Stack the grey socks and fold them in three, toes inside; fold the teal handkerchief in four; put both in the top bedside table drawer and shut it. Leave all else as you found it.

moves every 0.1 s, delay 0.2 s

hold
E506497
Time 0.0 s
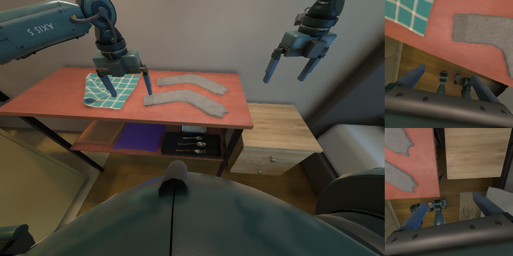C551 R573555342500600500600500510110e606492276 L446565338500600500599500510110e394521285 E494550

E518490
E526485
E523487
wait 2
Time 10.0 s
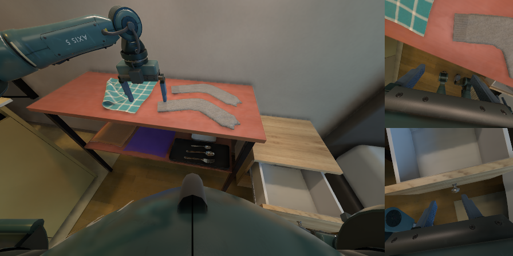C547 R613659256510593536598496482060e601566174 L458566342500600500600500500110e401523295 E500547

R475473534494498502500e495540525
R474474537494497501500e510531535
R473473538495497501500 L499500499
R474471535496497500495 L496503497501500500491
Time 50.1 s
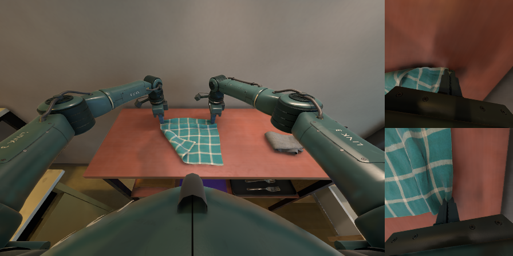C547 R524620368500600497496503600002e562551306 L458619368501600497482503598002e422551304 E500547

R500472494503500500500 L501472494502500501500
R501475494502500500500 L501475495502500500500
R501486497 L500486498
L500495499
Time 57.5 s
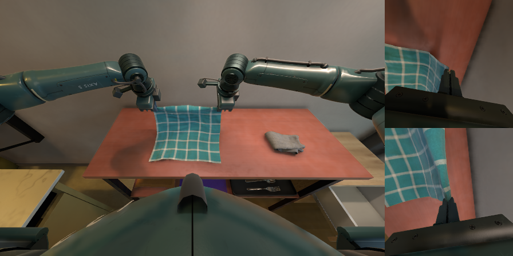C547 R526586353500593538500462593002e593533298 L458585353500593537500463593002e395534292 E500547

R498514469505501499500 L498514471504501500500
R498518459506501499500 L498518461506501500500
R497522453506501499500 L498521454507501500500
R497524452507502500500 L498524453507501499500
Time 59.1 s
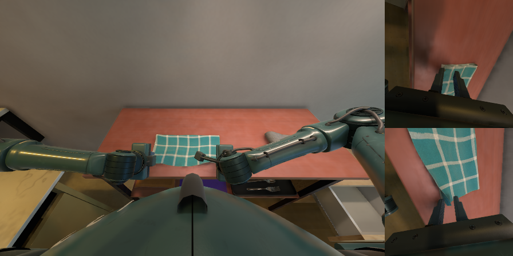C547 R524616310502582557502443582023e595553295 L456615312502582557502443582023e382553278 E500547

R500492484483500501500 L499492484483500501500
R501484486482501501500 L501485487482500501500
R504478491483503501500 L504480492483502501500e504480509
R510476498485506501505 L510478497485506501505
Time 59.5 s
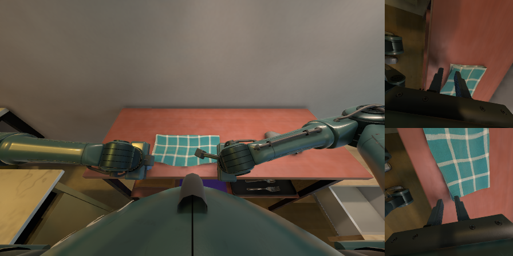C547 R524614304501592538502462592027e596551294 L456613305501593538503462592027e382550278 E500547

R520481506490511502500 L520485502490511502500
R528487512494515502500 L529493507494515503500
R534492515497518502500 L533499510496518503500
R535493516498519502504e527492476 L534501511497519502500
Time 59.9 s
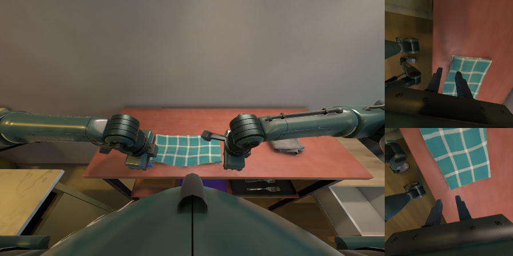C547 R528605303502598521511479597032e603544292 L460605304501598521511479597032e385543284 E500547

R536494517498519502500e524491476 L534502511498520502500
R536494517498519502500 L534501511498519502504
R536494517498520502500 L534501511498519502500
R535493516498520502504 L535501511498519502500
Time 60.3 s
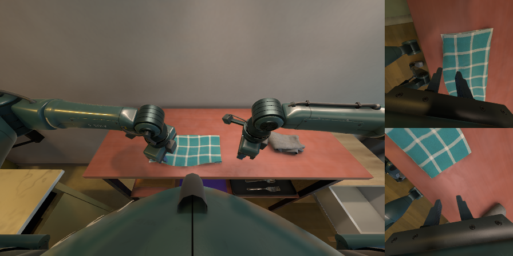C547 R543602310504599516537483591036e613541282 L474605308503599516538485591032e399543295 E500547

R535493516498519502500 L534501511498519502500
R535494516498519502500 L534501511498519502500
R535494516498519502500 L534501511498519502500
R535494516498519502504 L534501512498520502508
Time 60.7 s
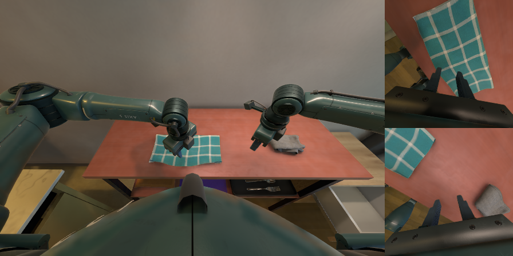C547 R558599317504599512563488577040e620540272 L489606313503599511562489577036e413543302 E500547

R536493517498519502500 L534501512498520502500
R535494517498519502504 L533501511498519502500
R535493517498520502500 L533501511499519502500
R534493516498519502500e502495497 L533501511499519502500
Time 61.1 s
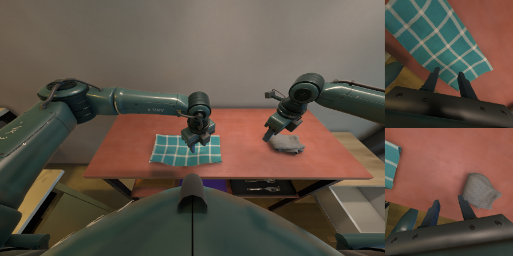C547 R575596325504600507584493554048e624539267 L505606319502600506584495554044e428543306 E500547

R534494516498519502500 L533501511498519502500
R532494515498517501500 L530501510498517502500
R525496511498513501500 L523501508499514502500
R515497508499509501500 L515501505499509501500
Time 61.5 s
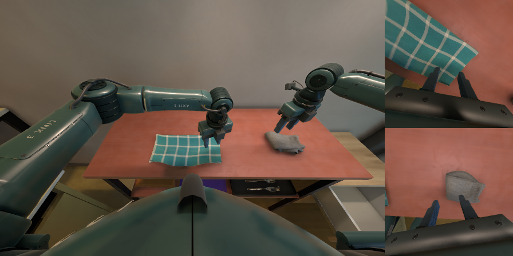C547 R589594332502600503596497528048e625537265 L519607323500600503596499529044e444544307 E500547

R507498504 L507500502500505500500
L502500501
R500500500
hold
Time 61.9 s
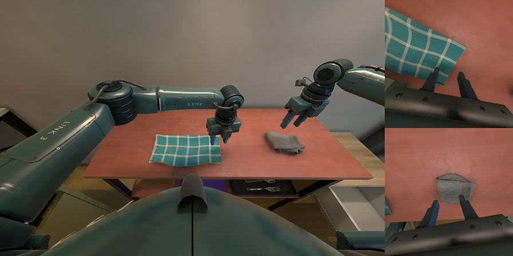C547 R595593335501600501598499518048e625537265 L525607325499600502599501517044e453544306 E500547

L500501500
L500506501499503500500
L500513502499507501500
L501522502499511502500
L501526502499513502500
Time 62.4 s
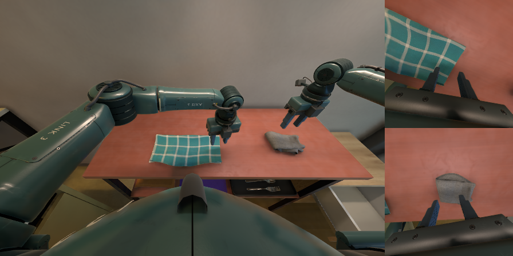C547 R595593335501600501598499518048e625537265 L525608325499600502599501516044e453544306 E500547

L500524502499510501500
L500516501499505500496
L499510500
L498504501500500500488
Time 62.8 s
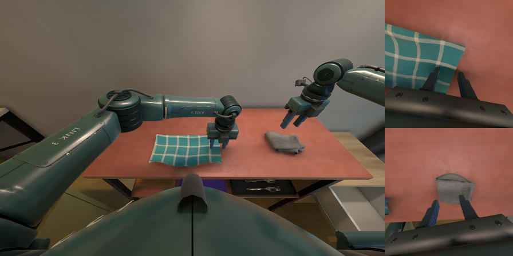C547 R595593335501600501598499518048e625537265 L525617326497600500600503500044e456549305 E500547

L497503501
L496503500500500500490
L494503500500500500490
L494503500500500500490
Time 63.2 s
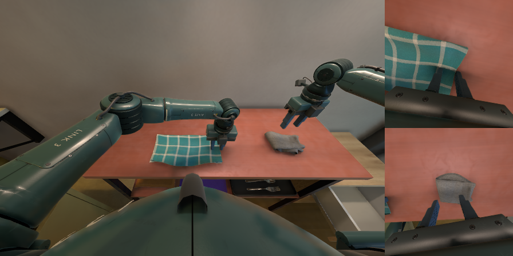C547 R595593335501600501598499518048e625537265 L525619327497600500600503498030e456550305 E500547

L494503501500500500490
L494503500500500500494
L494503500500500500495
L494504500
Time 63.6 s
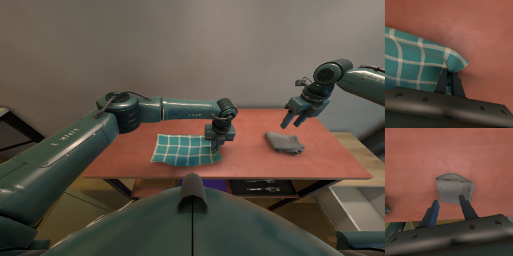C547 R595593335501600501598499518048e625537265 L523619327497600500600503498011e454550306 E500547

hold
L497502501
L495492501500499500500
L493481501500499499500
